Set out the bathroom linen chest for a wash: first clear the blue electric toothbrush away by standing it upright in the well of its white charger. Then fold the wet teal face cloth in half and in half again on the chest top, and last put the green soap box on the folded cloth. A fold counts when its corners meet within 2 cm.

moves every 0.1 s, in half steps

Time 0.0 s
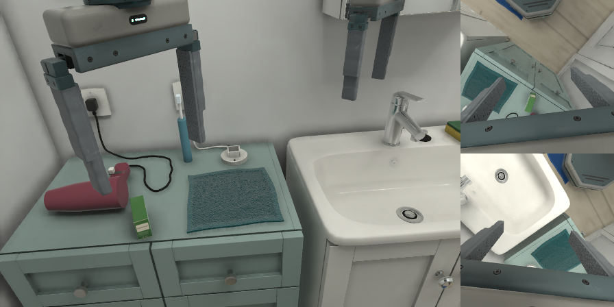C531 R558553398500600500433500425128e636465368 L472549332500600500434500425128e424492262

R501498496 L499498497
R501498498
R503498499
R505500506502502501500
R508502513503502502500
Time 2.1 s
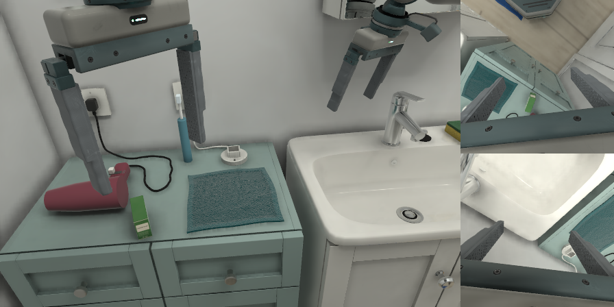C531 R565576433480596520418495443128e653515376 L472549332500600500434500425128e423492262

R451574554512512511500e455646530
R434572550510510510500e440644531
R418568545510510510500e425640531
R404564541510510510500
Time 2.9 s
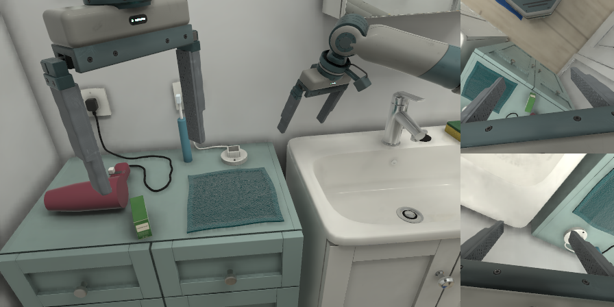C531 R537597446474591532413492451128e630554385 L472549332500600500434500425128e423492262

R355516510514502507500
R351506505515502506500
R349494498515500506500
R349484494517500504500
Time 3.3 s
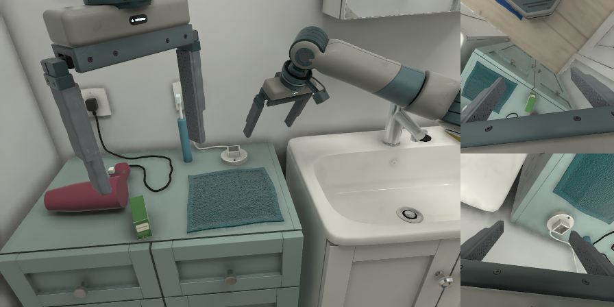C531 R514599448472588539413494451128e610565388 L472549332500600500434500425128e424492262

R353474489518498505500e363536505
R356468484518498505500
R364462479515498506500
R372458478515498506500
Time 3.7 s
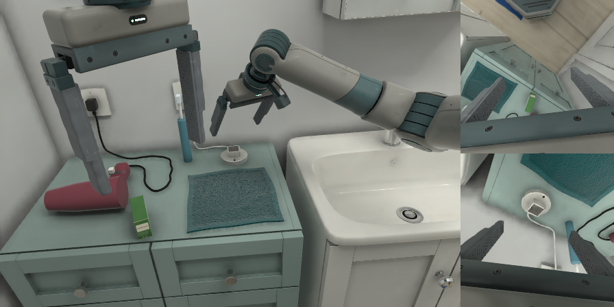C531 R492595446469583546414496450128e590569389 L472549332500600500434500425128e424492262

R383458476514498505500
R394462474515498503500
R406464474513498502500
R418468475513498502500
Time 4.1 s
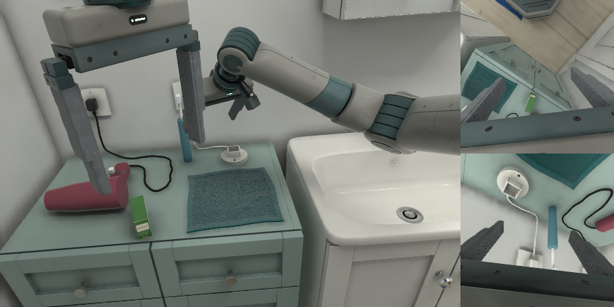C531 R476589442468580551414498449128e574569388 L472549332500600500434500425128e424492262

R431470477511498502500
R444476479
R458480483506498502500
R470484487
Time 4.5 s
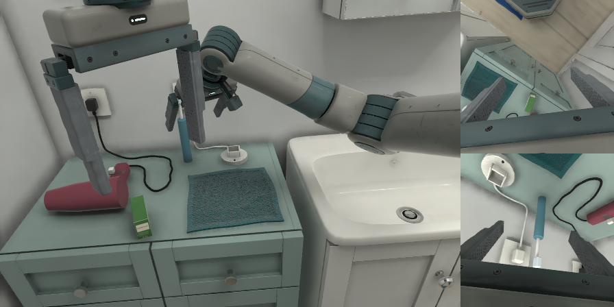C531 R467586440467577554415500448128e566568387 L472549332500600500434500425128e424492262

hold
R492494494
hold
hold
hold
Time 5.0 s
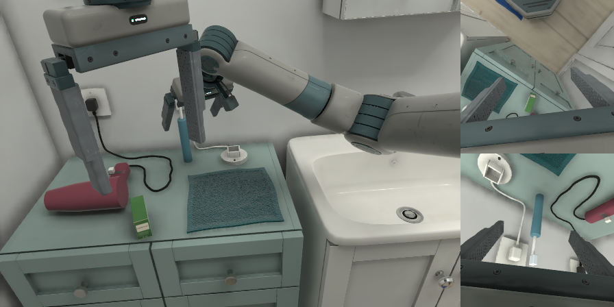C531 R465585439466577554415500447128e564568387 L472549332500600500434500425128e424492262

hold
hold
R501496496
R500494493
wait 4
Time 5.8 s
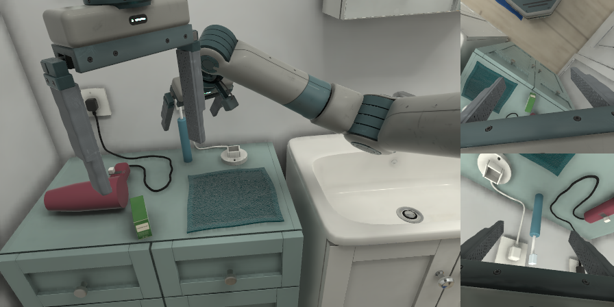C531 R465585439466577554415500447128e564568387 L472549332500600500434500425128e424492262

R495510507500500500460
R489528519500500500460
R480550532500500500460
R472566544502500501469
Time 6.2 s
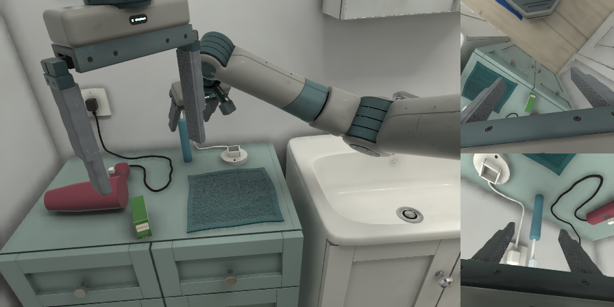C531 R463590442466577554415500448071e563569386 L472549332500600500434500425128e424492262

R469574552
R468578553
R468576551
R469570549
